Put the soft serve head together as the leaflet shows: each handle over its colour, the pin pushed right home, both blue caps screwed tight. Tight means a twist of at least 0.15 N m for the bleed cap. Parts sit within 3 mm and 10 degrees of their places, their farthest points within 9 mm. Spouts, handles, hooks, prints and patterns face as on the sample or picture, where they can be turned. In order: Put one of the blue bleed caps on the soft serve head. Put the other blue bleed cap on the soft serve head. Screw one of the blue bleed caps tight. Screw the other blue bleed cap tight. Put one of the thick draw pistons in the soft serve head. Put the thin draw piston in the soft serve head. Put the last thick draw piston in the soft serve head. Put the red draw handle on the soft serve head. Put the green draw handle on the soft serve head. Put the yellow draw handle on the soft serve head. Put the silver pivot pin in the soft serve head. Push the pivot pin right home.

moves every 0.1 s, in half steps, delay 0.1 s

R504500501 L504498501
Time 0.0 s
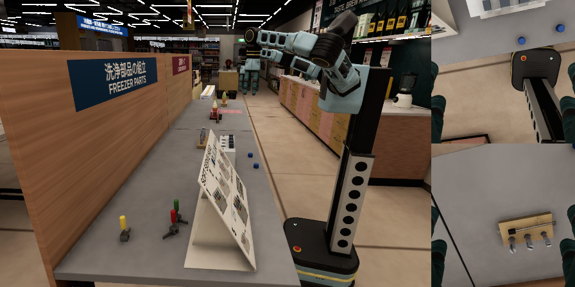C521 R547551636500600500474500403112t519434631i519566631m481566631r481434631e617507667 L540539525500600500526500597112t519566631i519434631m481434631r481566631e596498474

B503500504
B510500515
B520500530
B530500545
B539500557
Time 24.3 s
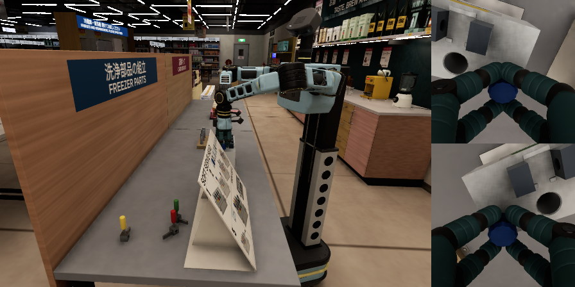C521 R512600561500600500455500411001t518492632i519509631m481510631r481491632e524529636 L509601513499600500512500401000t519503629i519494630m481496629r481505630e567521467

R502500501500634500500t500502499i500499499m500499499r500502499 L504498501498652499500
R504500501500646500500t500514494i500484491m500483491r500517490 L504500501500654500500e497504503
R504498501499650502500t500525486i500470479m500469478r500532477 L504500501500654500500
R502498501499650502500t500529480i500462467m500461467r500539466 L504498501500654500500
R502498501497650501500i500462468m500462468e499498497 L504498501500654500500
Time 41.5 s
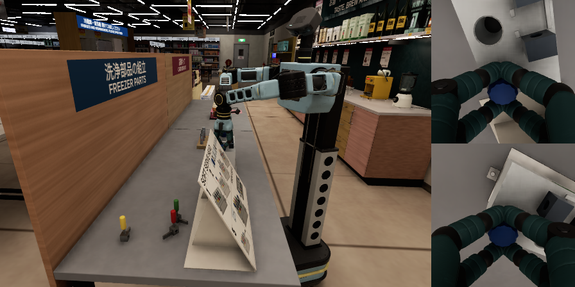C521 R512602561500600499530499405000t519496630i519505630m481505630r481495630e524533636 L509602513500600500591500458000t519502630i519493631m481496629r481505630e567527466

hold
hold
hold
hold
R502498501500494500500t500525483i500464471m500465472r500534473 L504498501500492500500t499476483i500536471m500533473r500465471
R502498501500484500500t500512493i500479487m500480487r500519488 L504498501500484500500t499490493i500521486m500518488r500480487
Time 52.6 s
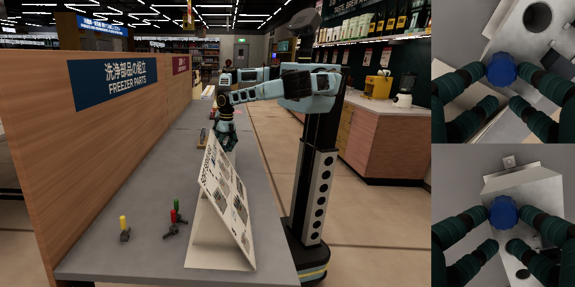C521 R511602557500600500595500470027t519479631i519522631m481513631r481488631e524533632 L512602509500600500587500549027t519520631i519477631m481488631r481513631e570526463

R499498502500514500500m500496500r500504500 L500500500500514500500m500504500r500496500
R499500502499522502500r500505500 L498500499500522500500m500504500r500496500
R499500502499528502500m500496500 L498498499499528502500m500504500r500496500
R497500503500532500500m500496500 L496498499499530502500r500496500
R497498503500532500500m500498500r500501500 L496498499500532500500t500494498i500509497m500508496r500492496
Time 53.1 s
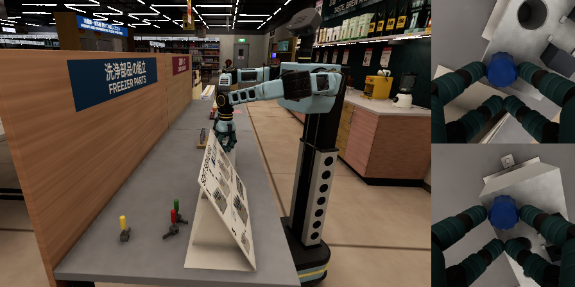C521 R510602557500600500591500458028t519478631i519522631m481508631r481494631e524533632 L511602508500600500592500538027t519520631i519477631m481493631r481508631e570527463

R497498503500532500500t500511497i500482494m500484492r500517491 L496500499500532500500t500482493i500527489m500525484r500476485
R499498504500532500500t500504501i500495500m500497500r500502500 L498500499500532500500t500501501i500504501m500502500r500497500
R498498506500532500500t500499500i500499500m500498499r500502499 L498498499500532500500t500491497i500513496m500515492r500485493
R498498506500532500500t500510496i500481493m500481490r500519489 L497498501500532500500t500480491i500530486m500530480r500471481
R498500506500532500500t500522489i500465481m500466476r500534475 L496500501500534500500t500471484i500542473m500540465r500461466
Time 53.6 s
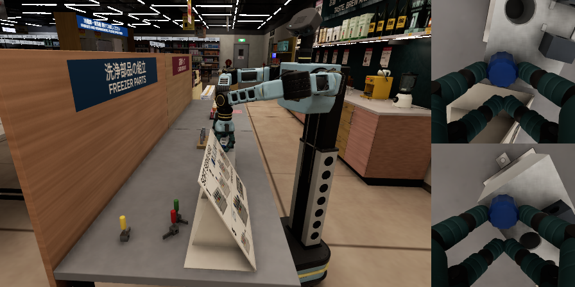C521 R509602558500600500579500438024t519481631i519520631m481507632r481494632e524533632 L510602508500600500599500516022t519518631i519480631m481494631r481506631e570527463

R498500506500534500500t500528485i500457472m500460466r500540465e501496504 L496500501500534500500i500541473
R498498506500534500500 L496498501500534500500i500541473m500539466r500461467
R498498506500534500500i500458472r500540465 L496498501500532500500
R498498506500532500500 L497498503499532502500
R498498506500532500500 L497498503499532502500
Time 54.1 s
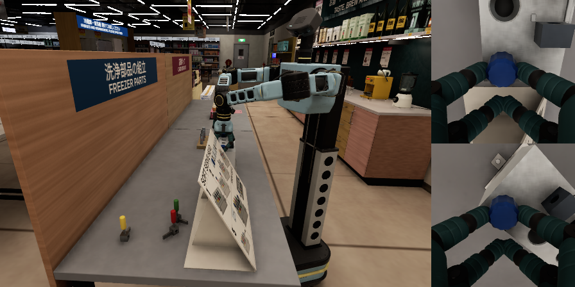C521 R509602559500600500561500421019t519483629i519518631m481505631r481496631e524533633 L509602508500600501600500492019t519517630i519481630m481496631r481505630e569528464

R498498506500532500500 L497498503500532500500
R498498506500532500500 L495498502500532500500
R500498506499532502500 L497498503498534499500
R500498506499532502500 L496498505498534499500e492498510
R500498506500534500500 L496498505500534500500
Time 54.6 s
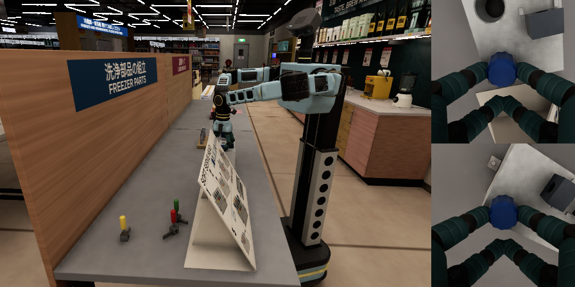C521 R508602560500600500541500409019t519483629i519518631m481505631r481496631e524533634 L508602508500600500595500468019t519517630i519481630m481496631r481505630e569528465

R500498506500532500500 L496498505500530500500
R501498504500524500500 L499498504500522500500
hold
hold
L501498503
